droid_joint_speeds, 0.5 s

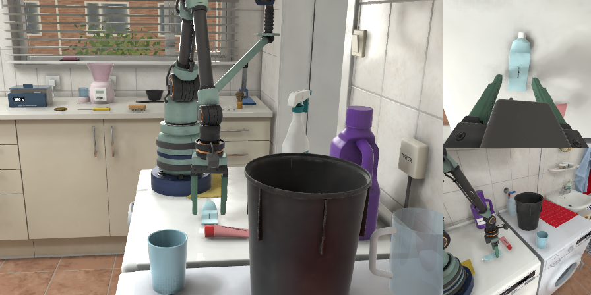R joints 31 15 145 21 -161, 213 -127 29, -2 1 -100, 77 64 -1, 56. Camera 870 -901 475, -60 75 -28, 78 63 1

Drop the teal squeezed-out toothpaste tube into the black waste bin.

[-0.01, 0.12, -0.01, -0.13, 0.00, 0.30]
